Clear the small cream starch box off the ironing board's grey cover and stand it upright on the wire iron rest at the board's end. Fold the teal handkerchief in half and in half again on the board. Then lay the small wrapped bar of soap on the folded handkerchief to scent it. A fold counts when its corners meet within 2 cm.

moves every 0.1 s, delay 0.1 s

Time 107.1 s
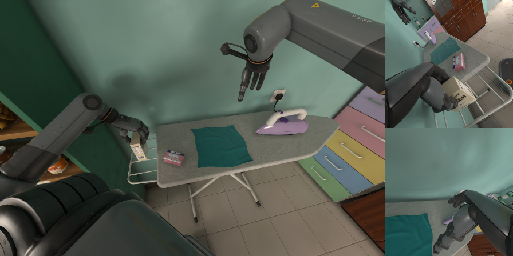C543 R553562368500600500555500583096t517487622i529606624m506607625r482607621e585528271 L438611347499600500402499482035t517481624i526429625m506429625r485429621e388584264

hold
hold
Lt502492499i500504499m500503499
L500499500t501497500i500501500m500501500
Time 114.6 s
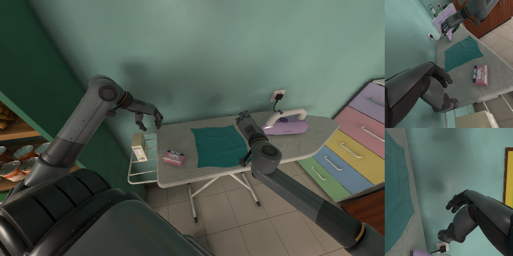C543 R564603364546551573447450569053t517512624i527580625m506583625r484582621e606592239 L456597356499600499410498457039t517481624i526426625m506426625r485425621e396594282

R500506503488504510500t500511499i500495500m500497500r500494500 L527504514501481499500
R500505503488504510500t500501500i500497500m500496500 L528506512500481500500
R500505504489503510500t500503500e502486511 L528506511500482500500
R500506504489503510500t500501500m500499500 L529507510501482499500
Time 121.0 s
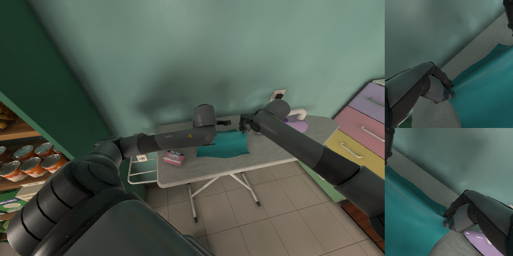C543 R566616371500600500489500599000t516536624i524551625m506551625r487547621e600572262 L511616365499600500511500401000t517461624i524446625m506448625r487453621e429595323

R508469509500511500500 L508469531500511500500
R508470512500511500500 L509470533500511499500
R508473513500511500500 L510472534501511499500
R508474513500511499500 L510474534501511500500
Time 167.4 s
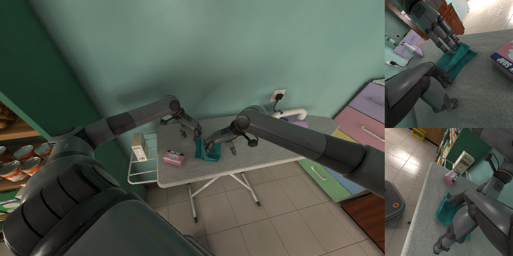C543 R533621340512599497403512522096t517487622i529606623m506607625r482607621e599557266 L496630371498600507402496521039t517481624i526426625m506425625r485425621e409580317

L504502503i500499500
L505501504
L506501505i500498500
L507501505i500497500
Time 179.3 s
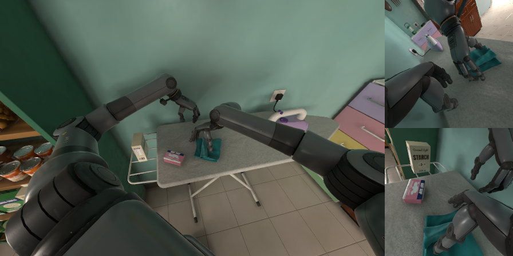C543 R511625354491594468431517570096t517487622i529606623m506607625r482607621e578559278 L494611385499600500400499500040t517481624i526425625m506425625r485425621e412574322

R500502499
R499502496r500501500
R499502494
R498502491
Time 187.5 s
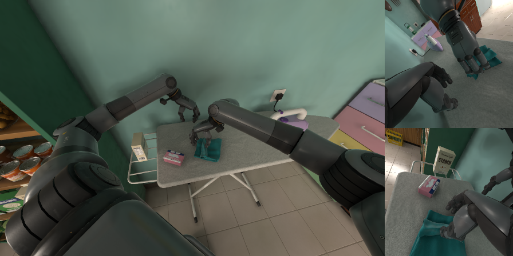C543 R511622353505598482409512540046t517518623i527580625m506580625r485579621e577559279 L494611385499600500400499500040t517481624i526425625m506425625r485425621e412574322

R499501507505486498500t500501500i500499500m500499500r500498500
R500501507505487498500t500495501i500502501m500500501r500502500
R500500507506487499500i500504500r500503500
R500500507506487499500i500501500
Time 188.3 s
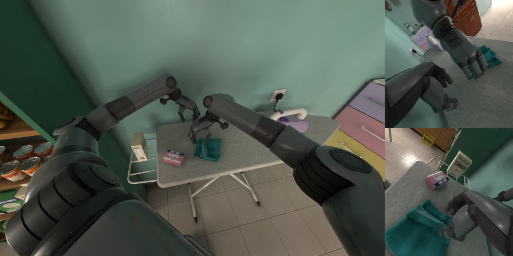C543 R511623359512599499401512506044t517517624i526577625m506577625r485577621e566560282 L494611385499600500400499500040t517481624i526425625m506425625r485425621e412574322

R500500500
hold
R500500500
R500501499
R500507496
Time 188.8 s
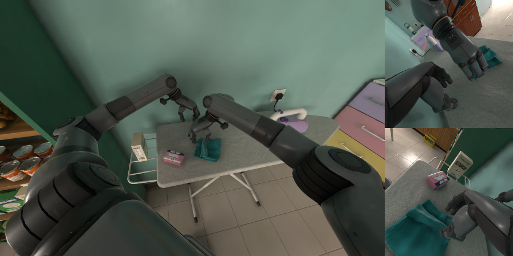C543 R511623359512599500401512505044t517517624i526577625m506577625r485577621e566560282 L494611385499600500400499500040t517481624i526425625m506425625r485425621e412574322

R499514493
R499515494
R500511498
R500506500
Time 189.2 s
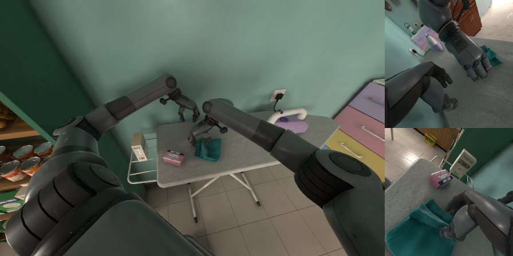C543 R511627357513599499401513505044t517517624i526577625m506577625r485577621e567563281 L494611385499600500400499500040t517481624i526425625m506425625r485425621e412574322

hold
hold
hold
R501502500500500499500t500505500i500495500m500494500r500495500
R502502500
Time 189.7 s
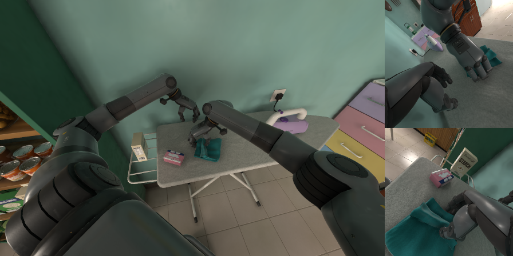C543 R511629357512599500401512505043t517517624i526576625m506576625r485577621e567563281 L494611385499600500400499500040t517481624i526425625m506425625r485425621e412574323

R503502500500500498500t500505500m500494500r500495500
R504501500t500504500i500495500m500494500r500495500
R504501500500500498500t500504500i500495500m500494500r500495500
R504502500t500504500i500495500m500494500r500495500
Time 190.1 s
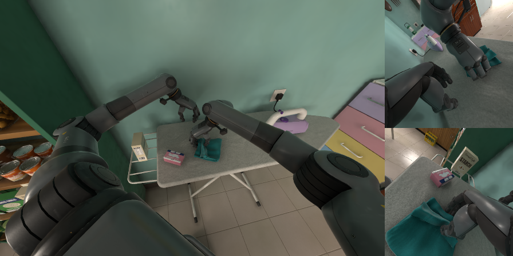C543 R512629357514599500401514505031t517523624i526571625m506568625r485570621e567563281 L494611385499600500400499500040t517481624i526425625m506425625r485425621e412574323

R503501500t500505500i500495500m500494500r500495500
R503501500500500498500t500505500i500495500m500494500r500495500
R503501500t500505500i500495500m500494500r500495500e499495501
R503501499t500505500i500495500m500494500r500495500 L500500500
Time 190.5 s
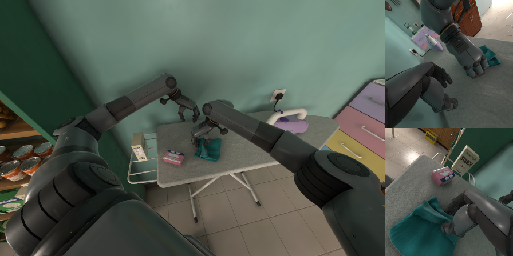C543 R513629357516599499401516505019t517528624i525565625m506561625r486564621e567563281 L494611385499600500400499500040t517481624i526425625m506425625r485425621e412574323

R504501500500500499500t500505500i500495500m500494499r500495500
R503501500499500498500t500505500i499495500m500494499r500495500
R502500500t500505500i499495500m500494500r500495500
R502500500500500498500t500505500i499495500m500495500r500495500
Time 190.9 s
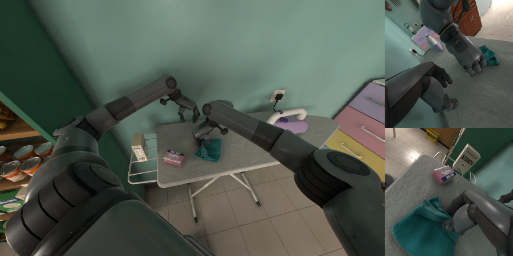C543 R514629357518598499402518505006t517534624i525559625m506554625r486558621e567562281 L494611385499600500400499500040t517481624i526425625m506425625r485425621e412574322

Rt500506500i499494500m500494500r500495500
Rt500507499i499494499r500495500
Rt500508499i499493499r500494500
Rt500503499i499493499m500497498r500495500
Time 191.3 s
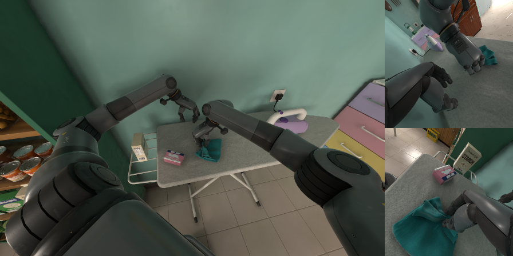C543 R515629357519598499402519505001t517536625i524554625m506551627r487552621e567562281 L494611385499600500400499500040t517481624i526425625m506425625r485425621e412574322

Rt500505499m500496498
Rt500510497i500496498m500495497
Rt501514496i500495497m500494497
Rt501514496
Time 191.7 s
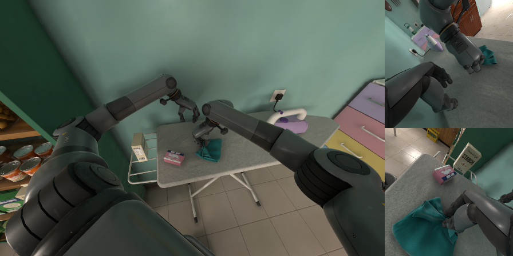C543 R515629357519598499402519505000t517536625i524553625m506551626r487548621e567562281 L494611385499600500400499500040t517481624i526425625m506425625r485425621e412574322

hold
hold
R500495500500500504500
R501489500501500510500
R502484500501500515500
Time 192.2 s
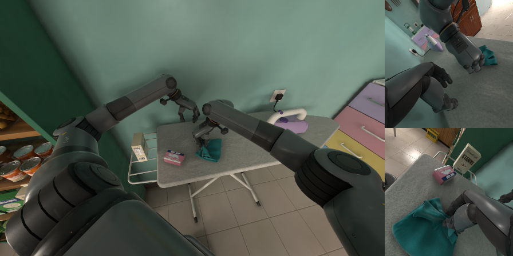C543 R515629357517599499402517505000t517537625i524553625m506551626r487548621e568562281 L494611385499600500400499500040t517481624i526425625m506425625r485425621e412574322

R502481500501500517500
R501481500501500517500
R500484500501500515500
R500490500500500509500
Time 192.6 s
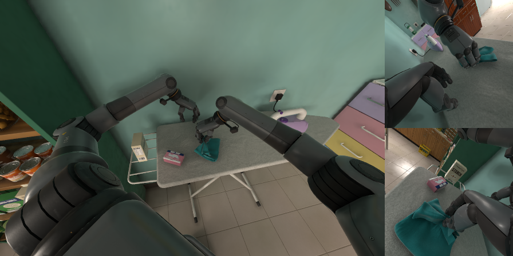C543 R514621357494600501400494506000t517537625i524553625m506551626r487548621e575565278 L494611385499600500400499500040t517481624i526425625m506425625r485425621e412574322

hold
hold
hold
hold
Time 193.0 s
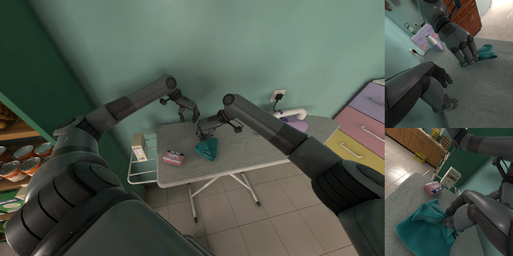C543 R514619357486599501401486506000t517537625i524553625m506551626r487548621e577566277 L494611385499600500400499500040t517481624i526425625m506425625r485425621e412574322

R497508500500500497500
R494515501500500493500
R491519502499500489500
R491519502499500487500
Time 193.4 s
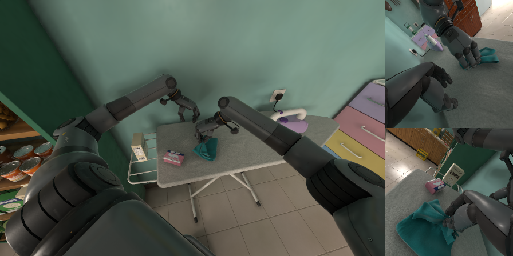C543 R512623358493600500400492506000t517537625i524553625m506551626r487548621e574566278 L494611385499600500400499500040t517481624i526425625m506425625r485425621e412574322

R494515501500500488500e483492507
R497510501500500491500
R500505500
hold
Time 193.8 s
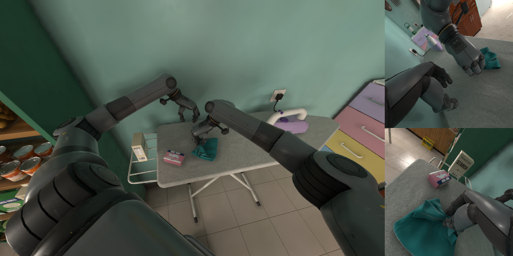C543 R511628358508600499400508505000t517537625i524553625m506551626r487548621e567564281 L494611385499600500400499500040t517481624i526425625m506425625r485425621e412574322

hold
R501501500500500500500
hold
R500501499
R499501499t501508497i500498499m500498498r500504500
R498501499t500494499i501511501m500512500r499514501
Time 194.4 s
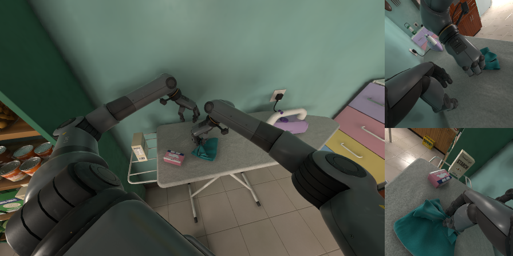C543 R511629358508600500400508506000t517537625i524553625m506551626r487548621e567564281 L494611385499600500400499500040t517481624i526425625m506425625r485425621e412574322

R497501500500500499500t500480500i502519501m500525500r498525502
R497501500t500475500i502521500m500527499r498525500
R497500500i502520499r499516499
R497500500t500491499i501511499m500510499r499509498
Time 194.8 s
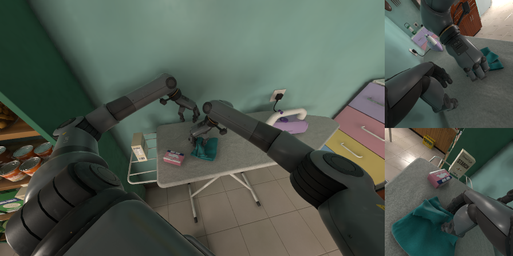C543 R510629358509600500401509506033t517522625i526570625m506572626r485570623e565563281 L494611385499600500400499500040t517481624i526425625m506425625r485425621e412574322

R497500500m500504500r499506499
R497500500m500501500
R497500500
R497500500
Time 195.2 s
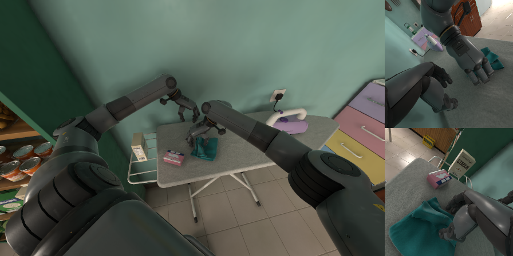C543 R508629358509600500401509506051t517513624i527581625m506581625r484580621e564564282 L494611385499600500400499500040t517481624i526425625m506425625r485425621e412574322

R497500500500500501500e498495501
R497500500m500501500e498493501
R497500500500500501500e498494501
R497500499e498496501
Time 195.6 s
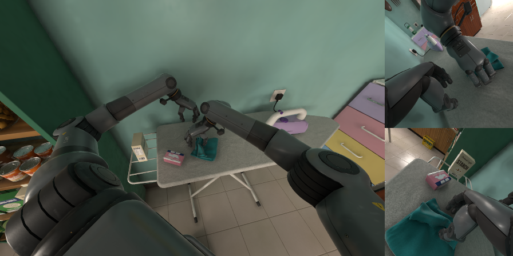C543 R507629358508600500401508506052t517513623i527581624m506581625r484581621e563562282 L494611385499600500400499500040t517481624i526425625m506425625r485425621e412574322

R497499500e497496501
R497499500500500501500e497495501
R497500500
R498500500
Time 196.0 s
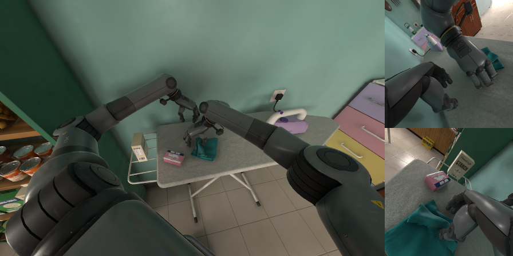C543 R506629358507600499400507505052t517512623i527581624m506581625r484581621e562560282 L494611385499600500400499500040t517481624i526425625m506425625r485425621e412574322

R497500500
R498500500
hold
hold
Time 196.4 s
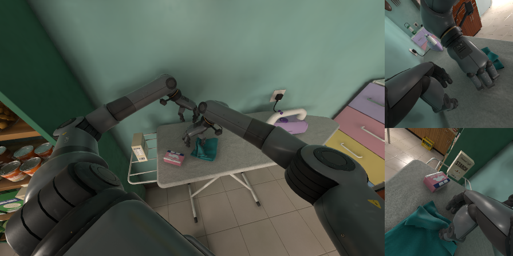C543 R505629359507600499400507505052t517512623i527581624m506581625r484581621e561560282 L494612385499600500400499500040t517481624i526425625m506425625r485425621e412574322

R500500500
R500499500
R499495499
R500490499
R501484500
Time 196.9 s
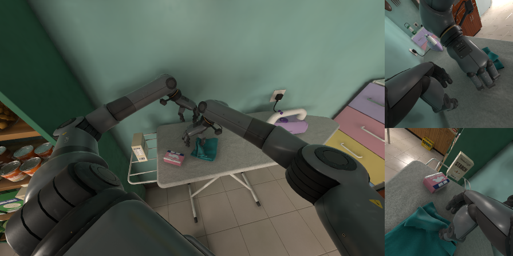C543 R504628358507600499400507506052t517512623i527581624m506581625r484581621e562560282 L494612385499600500400499500040t517481624i526425625m506425625r485425621e412574322

R502480499500501500500
R510482495500503499500
R520488491500505498500e530485494
R527495488500506498500e535485491
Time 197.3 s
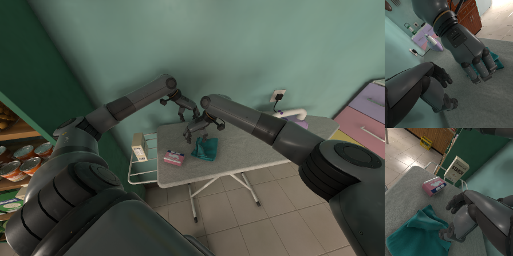C543 R508621357508600499401508509052t517512623i527581624m506581625r484581621e567556282 L494612385499600500400499500040t517481624i526425625m506425625r485425621e412574322

R529499487499507498500
R529501487499506498500
R527501488500505498500
R521501490500505499500
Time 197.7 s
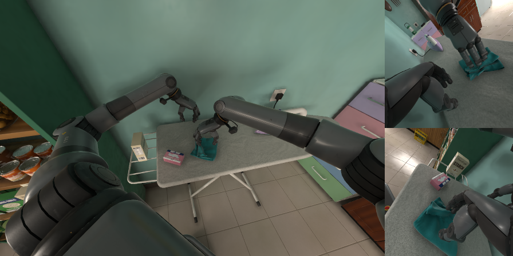C543 R520619352511599498402511518052t517512623i527581624m506581625r484581621e581550278 L494611385499600500400499500040t517481624i526425625m506425625r485425621e412574322

R514501493499503499500
R508501496
R502500499
R500500500500500500500
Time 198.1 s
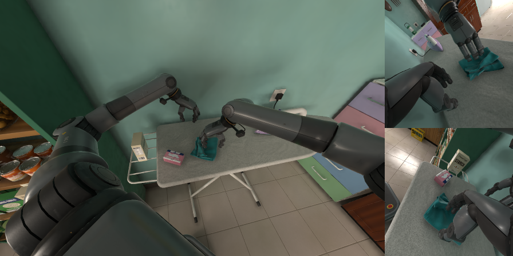C543 R525620349512599497403512521052t517512623i527581624m506581625r484581621e587549274 L494611385499600500400499500040t517481624i526425625m506425625r485425621e412574322

hold
R501500500
R510502501500500502500
R519506503499501504500
R520512504499501505500e507510496
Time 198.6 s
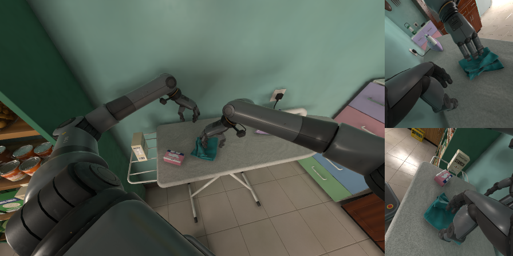C543 R526620349511599497403511521052t517512623i527581624m506581625r484581621e588550274 L494611385499600500400499500040t517481624i526425625m506425625r485425621e412574322

R513516503499500505500
R507515502499500503500
R502511500
R500507499
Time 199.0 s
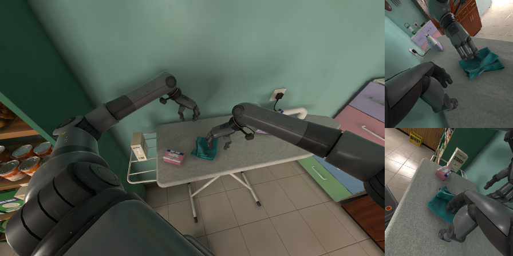C543 R532626350504600496403505522052t517512623i527581624m506581625r484581621e590554272 L494610385499600500400499500040t517481624i526425625m506425625r485425621e412574322

R501504499
R503502499
R506501499
R510501498m500499500
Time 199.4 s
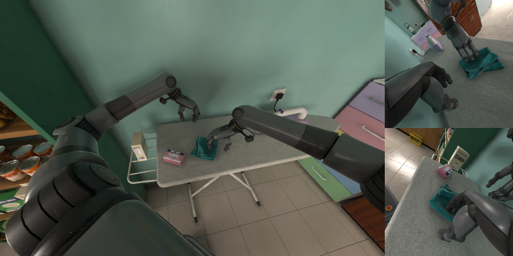C543 R533628350504600495403505522052t517512623i527581624m506582625r484581621e590556272 L494610385499600500400499500040t517481624i526425625m506425625r485425621e412574323

R513500497
R514500497
R513500497
R511500497
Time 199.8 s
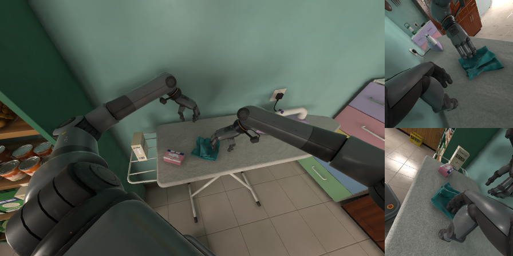C543 R538628349504600496403505522052t517512623i527581624m506582625r484581621e593556271 L494610385499600500400499500040t517481624i526425625m506425625r485425621e412574323

R508500498m500498500
R504497499
R501492500
R494485499501500497500e500485500
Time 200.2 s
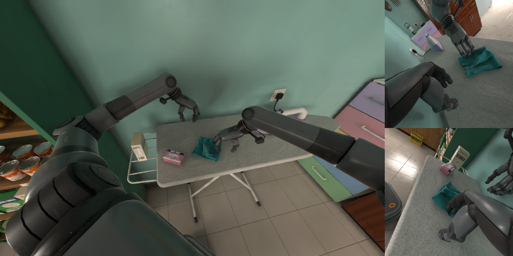C543 R541627348504600496403505522052t517512623i527581624m506580625r484581621e595556269 L494610385499600500400499500040t517481624i526425625m506425625r485425621e412574323

R488482498502500494500m500501500e498479503
R490487498e497483503
R496495499501500498500e500496501
R500498501
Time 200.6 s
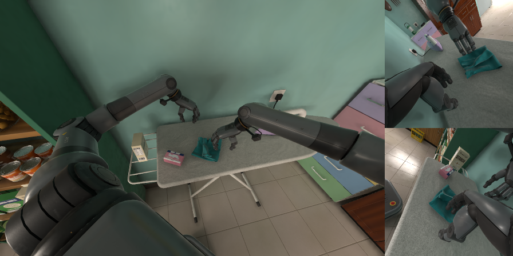C543 R538622348510599497403510522052t517512623i527581624m506580625r484581621e594551270 L494611385499600500400499500040t517481624i526425625m506425625r485425621e412574323

hold
R501501500
R505503505498500501500
R509506510496500501500
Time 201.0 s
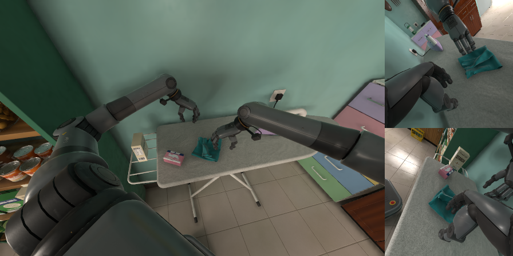C543 R538622348510599498403511522052t517512623i527581624m506581625r484581621e594551269 L494611385499600500400499500040t517481624i526425625m506425625r485425621e412574322

R510510512496500501500
R509511511
R506510507499500500500
R503508503
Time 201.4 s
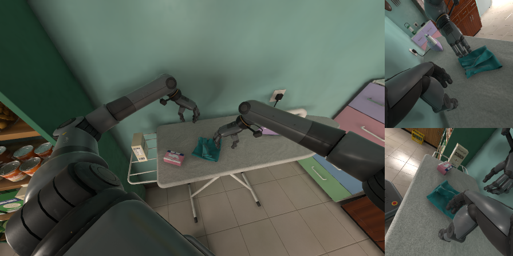C543 R542625352509599493403510522052t517512623i527581624m506581625r484581621e590556272 L494611385499600500400499500040t517481624i526425625m506425625r485425621e412574322

R502505501
R502503500
R504502500
R507501499
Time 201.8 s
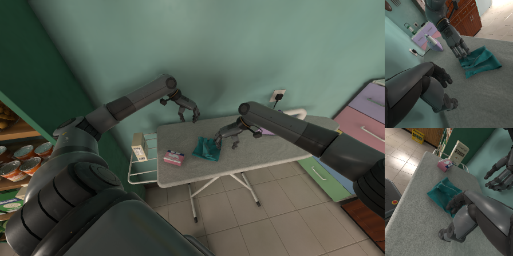C543 R543628353509599493403510522052t517512623i527581624m506581624r484581621e589557273 L494611385499600500400499500040t517481624i526425625m506425625r485425621e412574323

R510501498
R511501497e506497496
R511500498
R509500498
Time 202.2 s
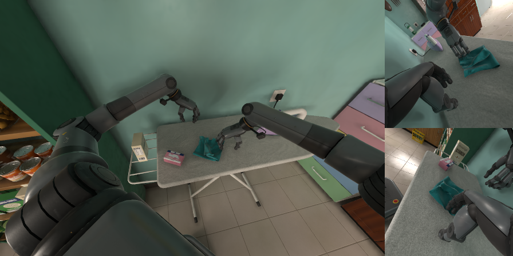C543 R547629352509599493403510522052t517512623i527581624m506581625r484581621e591557272 L494611385499600500400499500040t517481624i526425625m506425625r485425621e412574322

R506500499
R503499499
R501495498
R500490498
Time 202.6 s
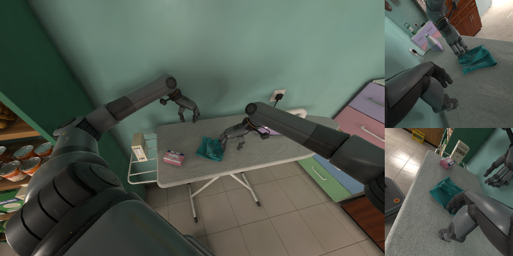C543 R550628352509599493403510522052t517512623i527581624m506581625r484581621e592557271 L494611385499600500400499500040t517481624i526425625m506425625r485425621e412574322

R497486496
R495485495
R497489496
hold
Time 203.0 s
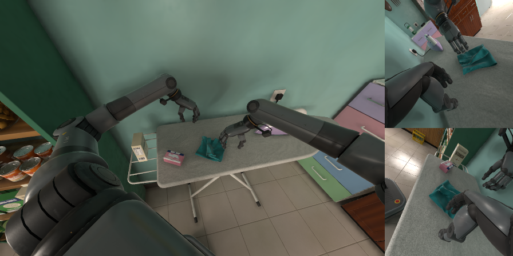C543 R549623351509599493403511522052t517512623i527581624m506581625r484581621e594554270 L494611385499600500400499500040t517481624i526425625m506425625r485425621e412574322

R500500500
hold
R499501501
R495502505497500501500
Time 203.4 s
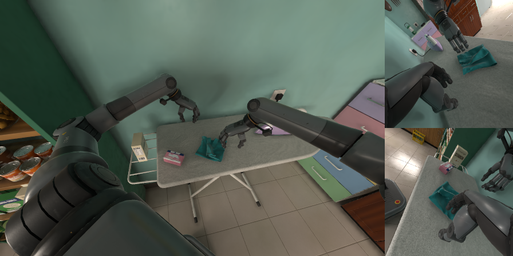C543 R548622350509599493403511522052t517512623i527581624m506581625r484581621e594553270 L494611385499600500400499500040t517481624i526425625m506425625r485425621e412574322

R491505509495501501500
R490509510494501501500
R492511509495501501500
R495510505
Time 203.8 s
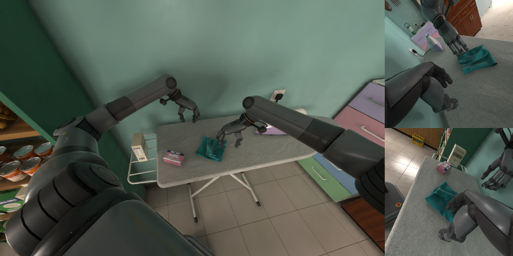C543 R546624353508599488403510522052t517512623i527581624m506581625r484581621e587556274 L494611385499600500400499500040t517481624i526425625m506425625r485425621e412574322

R498507501
R499504500500500500500
R498501500
R494500502
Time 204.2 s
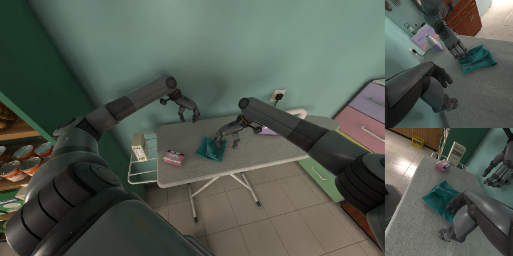C543 R544628354507598484403510522052t517512623i527581624m506581625r484581621e583559276 L494611385499600500400499500040t517481624i526425625m506425625r485425621e412574322

R491500502e494496503
R488500502
R488500502
R488501502
